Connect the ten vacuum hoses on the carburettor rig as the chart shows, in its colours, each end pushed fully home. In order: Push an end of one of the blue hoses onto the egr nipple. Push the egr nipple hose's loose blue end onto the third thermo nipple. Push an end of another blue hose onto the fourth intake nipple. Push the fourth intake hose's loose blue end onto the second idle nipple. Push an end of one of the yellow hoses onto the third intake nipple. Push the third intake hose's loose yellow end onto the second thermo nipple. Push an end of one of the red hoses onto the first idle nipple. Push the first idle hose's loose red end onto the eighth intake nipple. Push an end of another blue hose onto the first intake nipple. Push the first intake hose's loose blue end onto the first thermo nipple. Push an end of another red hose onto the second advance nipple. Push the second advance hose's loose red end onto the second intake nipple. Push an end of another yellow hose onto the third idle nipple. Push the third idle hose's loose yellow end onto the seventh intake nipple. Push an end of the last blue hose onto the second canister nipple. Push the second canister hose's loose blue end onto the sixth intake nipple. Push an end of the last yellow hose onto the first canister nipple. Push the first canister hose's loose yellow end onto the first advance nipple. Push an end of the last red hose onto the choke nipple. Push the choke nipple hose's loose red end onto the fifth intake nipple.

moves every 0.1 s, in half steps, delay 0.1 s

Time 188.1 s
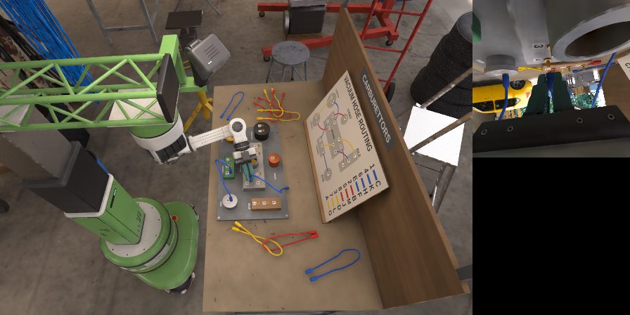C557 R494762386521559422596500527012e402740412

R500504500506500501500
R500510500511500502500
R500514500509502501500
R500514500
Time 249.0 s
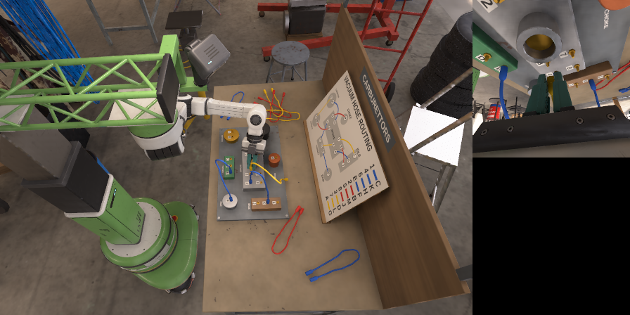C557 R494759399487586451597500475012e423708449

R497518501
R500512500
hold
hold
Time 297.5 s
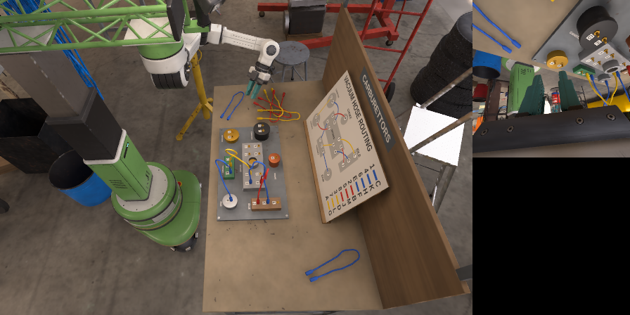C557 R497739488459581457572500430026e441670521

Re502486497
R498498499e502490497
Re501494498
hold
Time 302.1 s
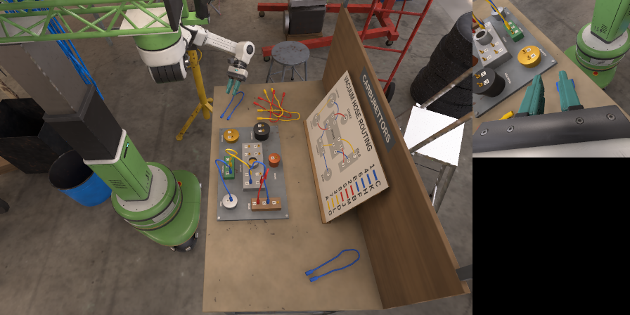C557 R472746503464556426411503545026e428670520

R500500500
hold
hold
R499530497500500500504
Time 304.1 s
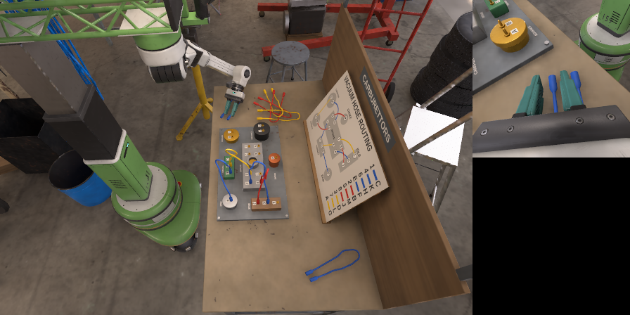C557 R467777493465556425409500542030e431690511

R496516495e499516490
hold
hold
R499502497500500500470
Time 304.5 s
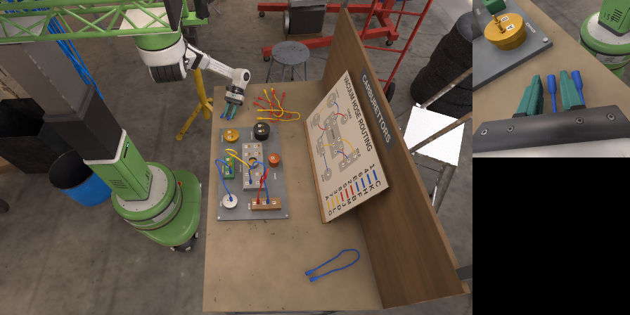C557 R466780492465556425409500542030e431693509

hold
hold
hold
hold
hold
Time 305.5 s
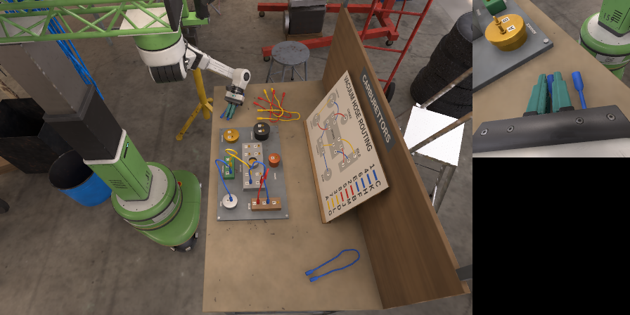C557 R466779492465556425410500543011e430692509

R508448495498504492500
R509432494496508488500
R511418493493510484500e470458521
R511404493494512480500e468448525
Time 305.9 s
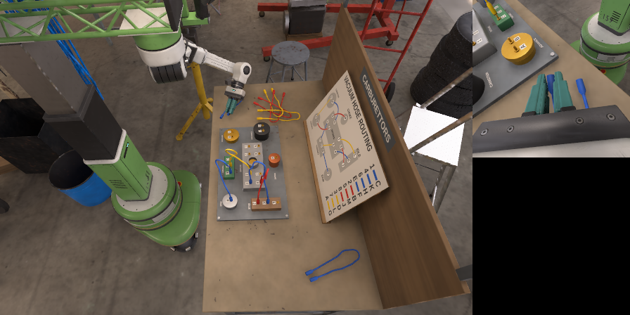C557 R468767491465557426412508547013e425687513

R514394492493516477500e467444522
R515390491493518474500e469446519
R516390489490520470500e473450516
R515388491490522470500
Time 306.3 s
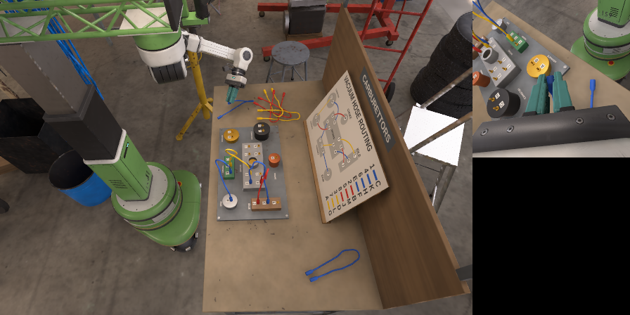C557 R471745489467560427421525556012e418675517

R515388491490522470500
R515394491490522470500
R516400489490522470500e492458509
R520410487492522471500e502466508
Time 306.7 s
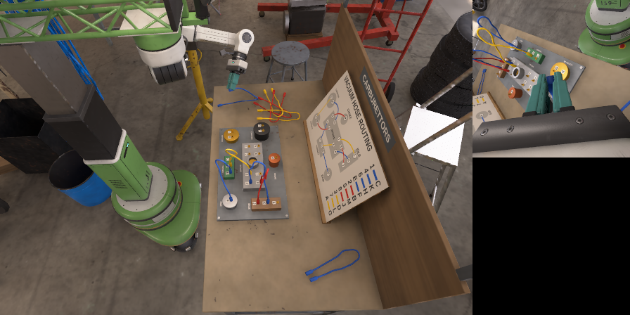C557 R474722487469563428439545566012e413666520

R523422486492524471500e506476506
R527438484492524471500
R528452482492524471500
R533466478492524471500
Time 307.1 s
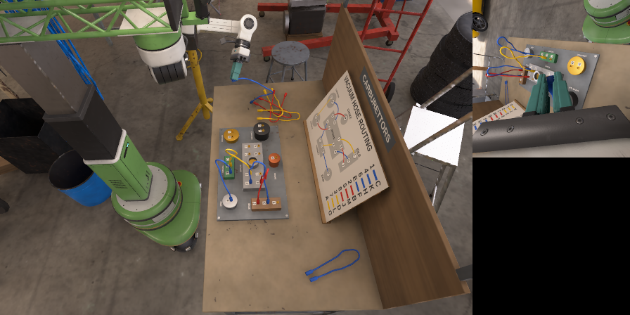C557 R480706484470565430462559571012e414660521

R535478477493524470500
R538490477493524470500
R539496475494524472500
R540500473494524472500e535514501
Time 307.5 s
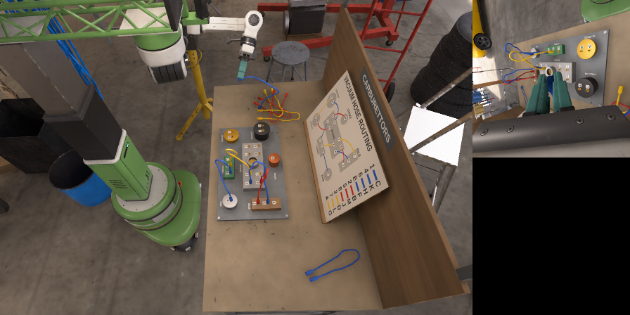C557 R487702479472567432489568572012e420662522

R540502473495524471500e536514499
R540500473495524471500e537514497
R540500473494524472500e537512497
R539502475494524472500e538516496
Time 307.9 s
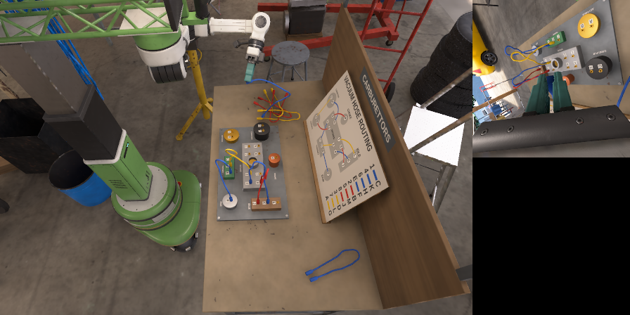C557 R496702473474570434517571569012e428665521

R539500475495526471500e541514495
R540500473495526471500
R542500474495526474500
R541500476495526474500
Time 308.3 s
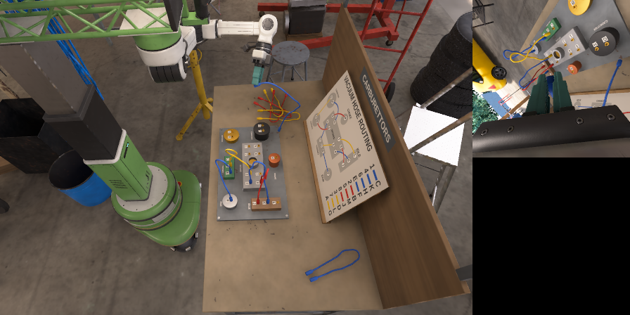C557 R504703468476573435543567560012e436668520

R539500475496526472500
R540500473496526472500
R540500473495526474500
R540500473495528474500
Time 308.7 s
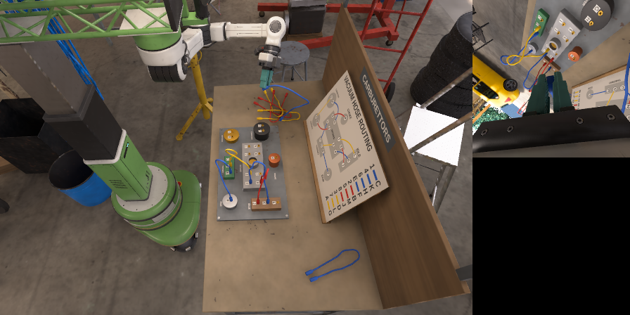C557 R513703462478575438566558547012e445671518

R539500475495528474500e541500490
R539500475497528475500
R539500475497526475500
R540500473497526475500
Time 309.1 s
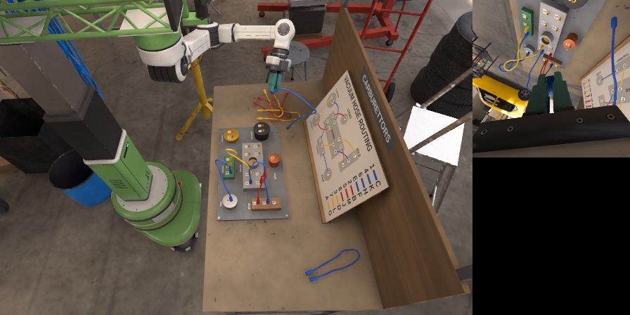C557 R521703457479577440584545529012e454671516

R539500475497528475500
R536504476497530475500
R532510480497528475500
R527516484497528475500e521504489
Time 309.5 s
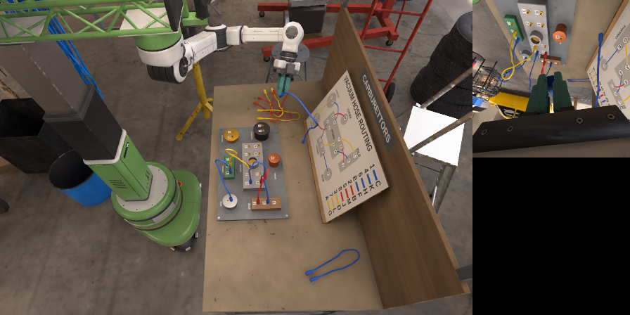C557 R529704452481579442595529509012e463672513

R523522486497528475500
R518530490499528476500
R512540491499524478500
R508550495499520483500
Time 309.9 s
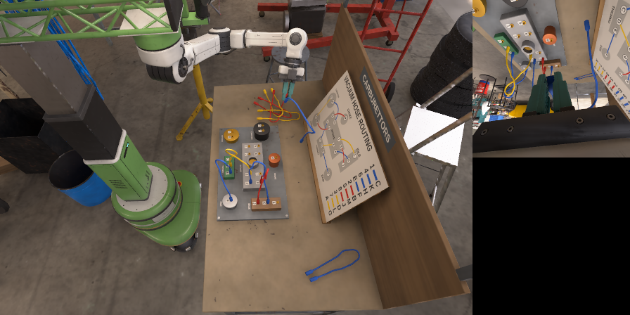C557 R534709449484582444599512489012e467674510

R501560498500518486500
R496564500500514488500e488528493
R489566498498510492500e483528494
R483564497499506494500
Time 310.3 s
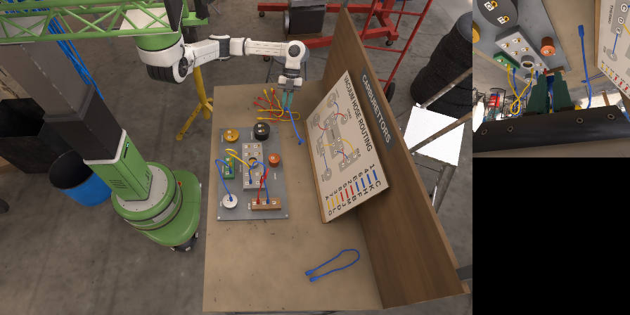C557 R534722449486583446597502477012e466681508

R476562492499504497500
R469558490
R460552489
R451544488
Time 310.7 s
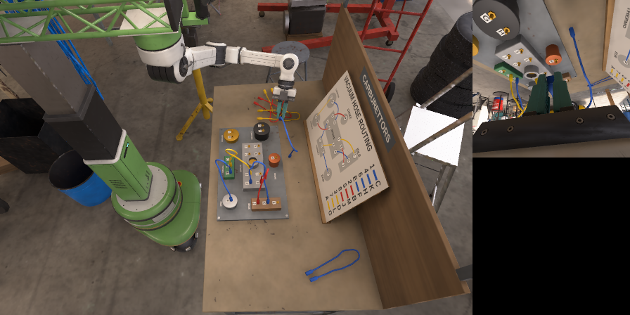C557 R528735447485583446597500474012e460688506

R444536484e450524502
R440532484e447520502
R436530481e444522498
R436528481e443522497
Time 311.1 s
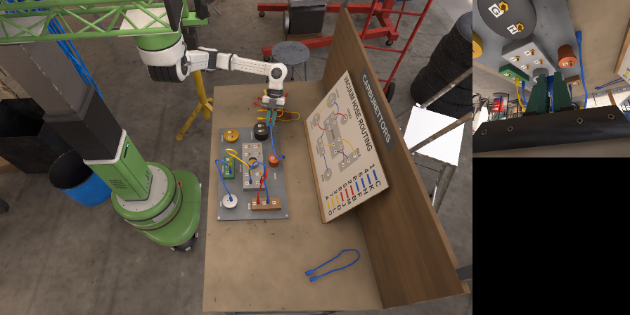C557 R516743444486583446597500475012e450694506

R436530481
R440532484
R446532485500500500500
R452534486
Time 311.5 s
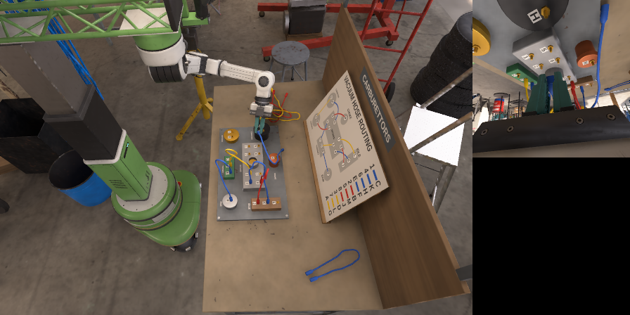C557 R503750440486583446597500475012e437699505

R458536488
R468534492
R475530494
R483526497
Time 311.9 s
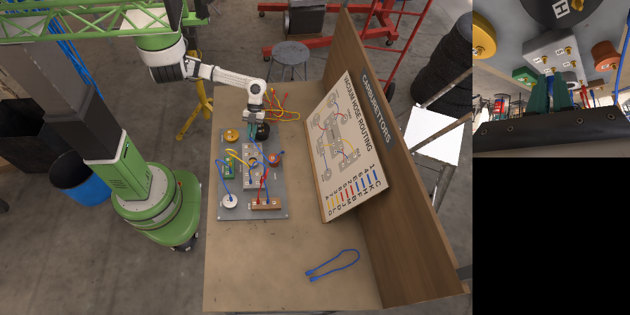C557 R495758438486583446597500475012e429702503

R492524497
R497520501
R500514500
R500506500
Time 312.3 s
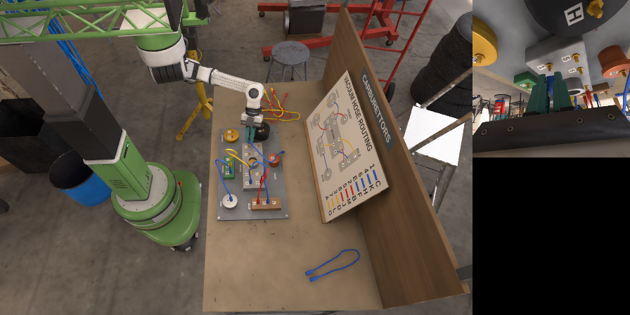C557 R494762438486583446597500475012e427703501

hold
hold
R498498499489494503500
R499498497478486505500
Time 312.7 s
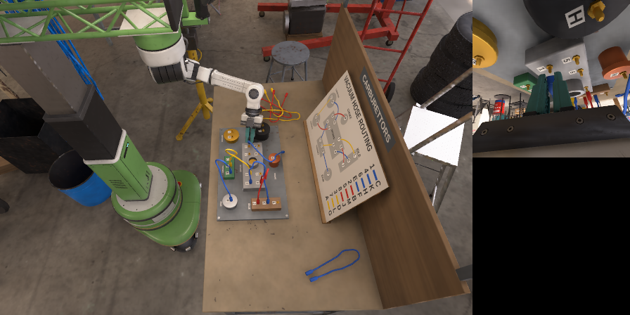C557 R494763437486582445597500475012e427704501

R499500497474482505500
R499500497474482505500
R499498497472482504500
R499498497473482502500
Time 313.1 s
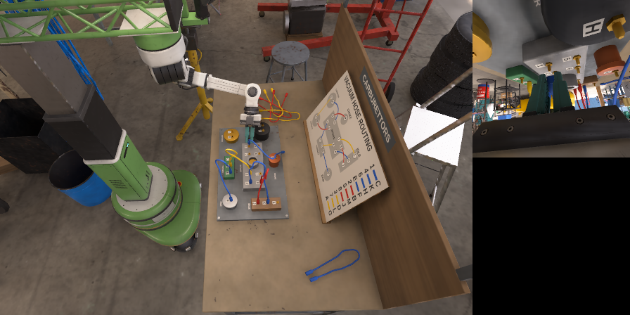C557 R493763437491570429599500487012e420708497

R499500497473482502500
R498500496474484500500
R499502497484490499500
R500506500
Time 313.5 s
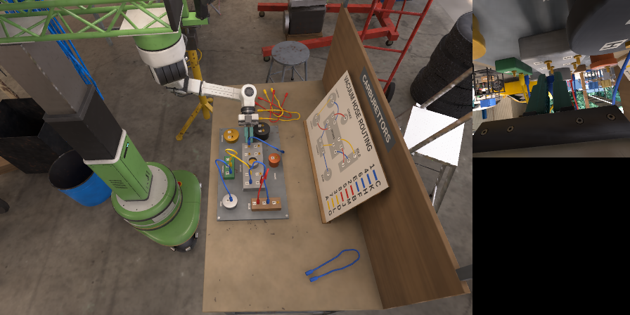C557 R493763436500555417600500500012e413713490

R501508498
R498508499
R498510499
R500510500
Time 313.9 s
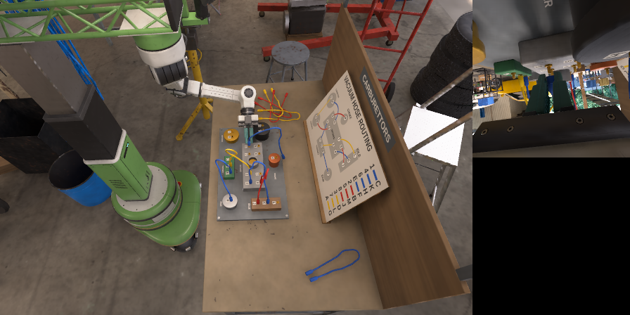C557 R493765436500555416600500500012e413714489

R500510500
R500510500
hold
hold
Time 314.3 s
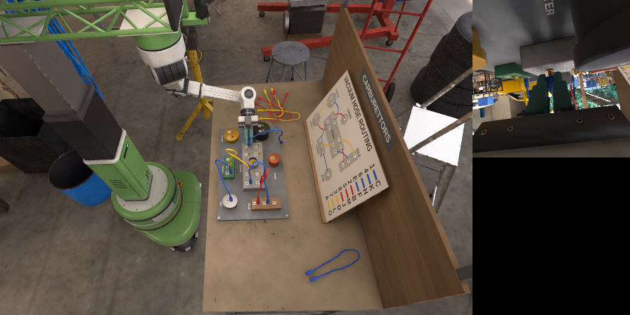C557 R493766436500554416600500500012e413714488

hold
hold
hold
hold
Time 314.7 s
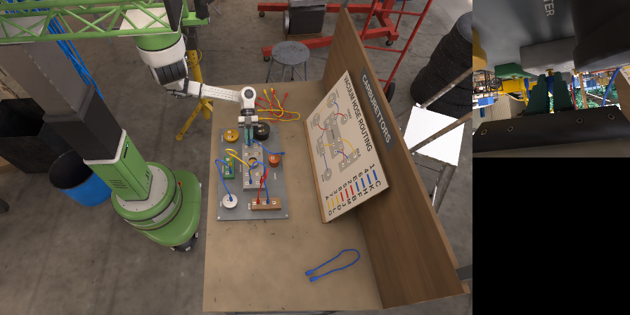C557 R493766436500554416600500500012e413714488

hold
hold
hold
hold
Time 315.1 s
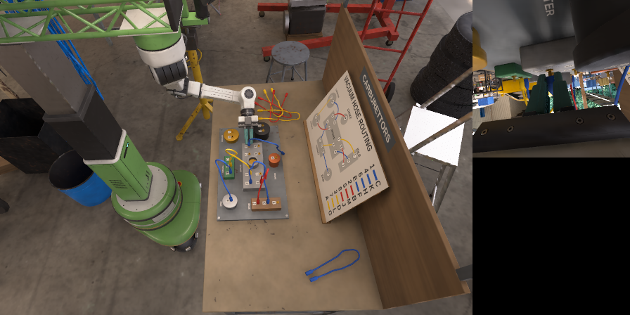C557 R493766436500554416600500500012e413714488

hold
hold
hold
hold
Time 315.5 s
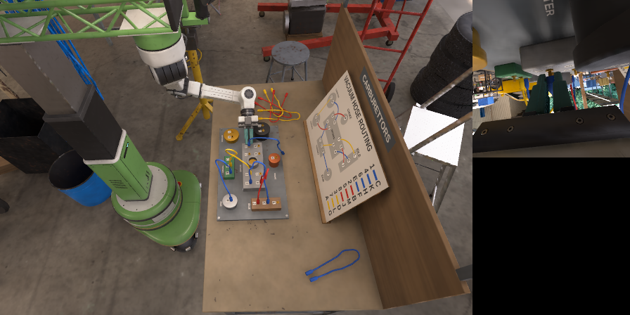C557 R493766436500554416600500500012e413714488

hold
R500506500502500501507
R500508500
R499508502507500500500
R499508502514500500500
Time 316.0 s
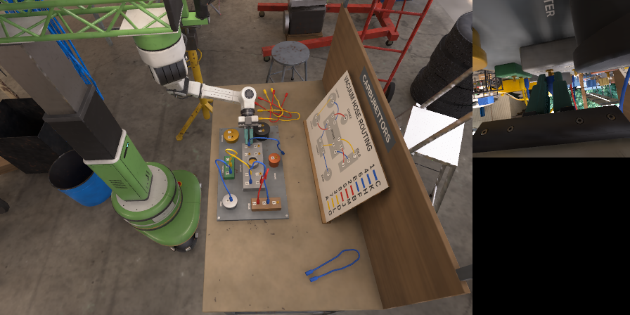C557 R493766436500554416600500500012e413714488

R499508502522500499500
R500508504528500501500
R500506504533500500507
R500506507535498501500
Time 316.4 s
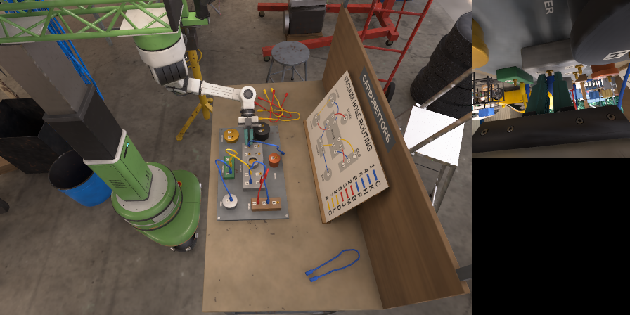C557 R493767436500566425600500500012e413712491

R500504507537498502500
R499504509535500501500
R499504509523500500507
R500506507512500500500
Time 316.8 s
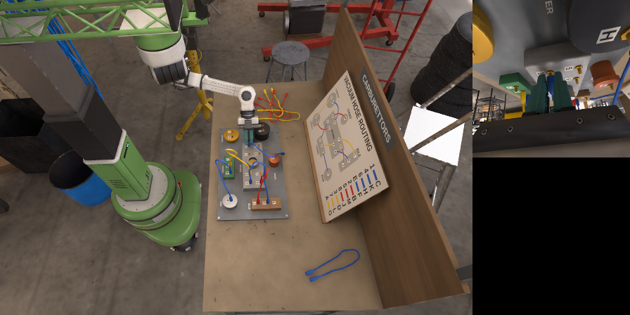C557 R493766437500581441600500500013e415708496

hold
hold
R499506509
R500506512
R499506513
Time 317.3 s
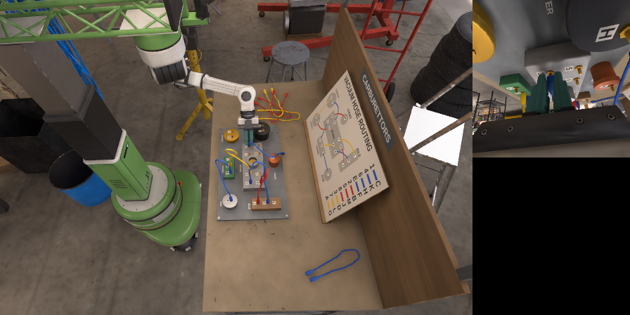C557 R493766437500582443600500500012e416707497

R499506513
hold
hold
R500504507
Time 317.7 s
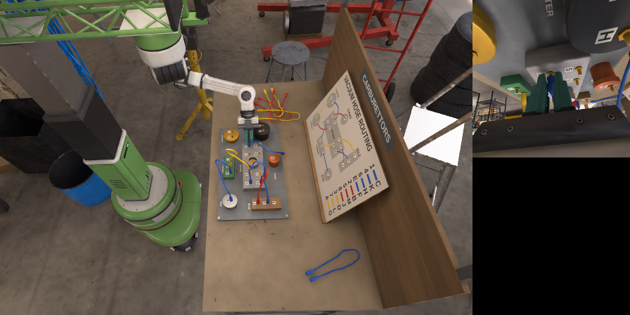C557 R493767437500582442600500500013e415707497

R501504503
hold
hold
hold
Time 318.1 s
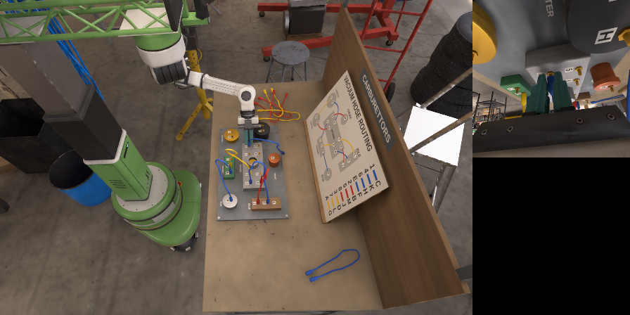C557 R493767437500582443600500500012e416707497

hold
hold
R501504503500500500490
hold
